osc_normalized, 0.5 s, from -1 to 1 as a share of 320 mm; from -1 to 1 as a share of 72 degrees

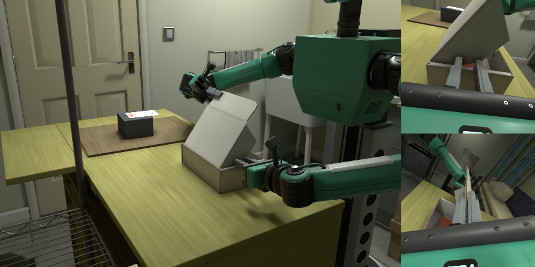R 555 -51 226, 3 100 -1, 73 -2 69, 2. L 615 156 84, -4 -99 -10, -100 4 -1, 21. Base. Camera 1159 857 463, -48 -82 -32, -86 51 0

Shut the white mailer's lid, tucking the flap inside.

[-0.040, 0.002, -0.094, -0.012, -0.567, -0.001, 1.00, 0.000, 0.000, 0.000, 0.000, 0.000, 0.000, 0.62, 0.000, 0.000, 0.000]
